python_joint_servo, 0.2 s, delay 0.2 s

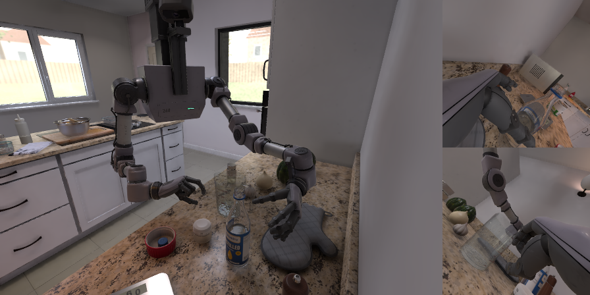R joints -13 9 120 91 -52 -81, 432 -75 1048, 55 64 -54, 19 53 83, 37, tips 15 20 124, 23 73 125, 5 73 126, -11 41 66, -27 37 59. L joints 53 -2 41 74 -70 -3, 687 7 1109, -29 -91 -31, -95 32 -3, 96, tips 15 13 123, 26 -106 124, 5 -106 125, -16 -106 122, -40 -102 103. Torso joints 583. Base. Camera 1023 -336 1467, -81 49 -33, 52 85 0
right.servo_j([-0.221, 0.153, 2.094, 1.583, -0.911, -1.418])
right.gripper.move(0.037)
right.move_thumb(0.015, 0.020, 0.124)
right.move_index(0.023, 0.073, 0.125)
right.move_middle(0.005, 0.073, 0.126)
right.move_ring(-0.011, 0.041, 0.066)
right.move_little(-0.027, 0.037, 0.059)
left.servo_j([0.925, -0.031, 0.707, 1.284, -1.222, -0.061])
left.gripper.move(0.096)
left.move_thumb(0.015, 0.013, 0.123)
left.move_index(0.026, -0.106, 0.124)
left.move_middle(0.005, -0.106, 0.125)
left.move_ring(-0.016, -0.106, 0.122)
left.move_little(-0.040, -0.102, 0.103)
torso.move(0.583)
base.move(0.000, 0.000, 0.000)

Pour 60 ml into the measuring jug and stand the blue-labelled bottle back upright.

right.gripper.move(0.038)
right.move_ring(-0.012, 0.041, 0.066)
left.servo_j([0.929, -0.028, 0.706, 1.287, -1.225, -0.059])
left.move_index(0.026, -0.105, 0.124)
left.move_middle(0.005, -0.107, 0.125)
left.move_ring(-0.017, -0.106, 0.122)
left.move_little(-0.040, -0.101, 0.103)
